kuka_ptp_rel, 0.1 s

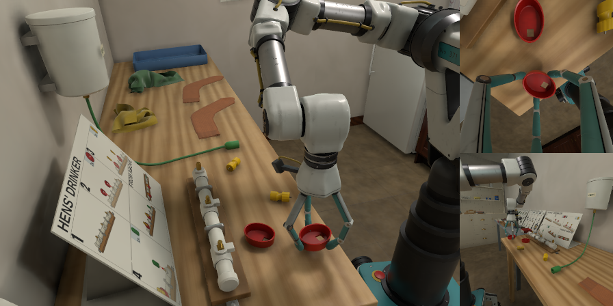R joints 111 1 -112 96 -76 67 61, 401 151 42, 0 0 -100, -89 -46 0, 55, tips 0 -33 199, 30 17 199, -29 17 199. Torso joints 271. Base. Camera 573 650 587, -1 -85 -53, -100 5 -6

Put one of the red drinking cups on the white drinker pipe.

PTP_REL {A1 0.05, A2 0.03, A3 0.03, A4 0.10, A5 0.02, A6 0.02, A7 0.06}
GRIP(40.4)
